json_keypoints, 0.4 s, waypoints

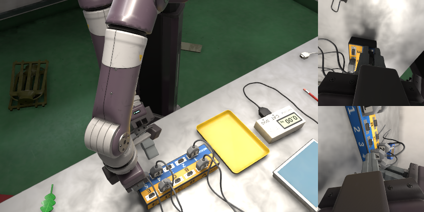R 465 247 862, 54 68 -50, 31 39 87, 0. L 549 239 859, -13 11 -99, -63 -78 -1, 14. Camera 800 400 1486, -60 -24 -76, -36 93 -1
{"right": {"points": [401.1, 165.3, 921.6, 462.3, 243.0, 852.9, 468.6, 250.8, 870.2]}, "left": {"points": [564.6, 226.1, 977.5, 538.6, 226.2, 859.2, 559.7, 252.5, 859.4]}}

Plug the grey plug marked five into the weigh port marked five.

{"right": {"points": [402.6, 166.0, 921.0, 463.8, 243.7, 852.3, 470.2, 251.4, 869.6]}, "left": {"points": [558.9, 231.3, 976.3, 541.9, 232.5, 857.1, 554.5, 248.1, 857.1]}}
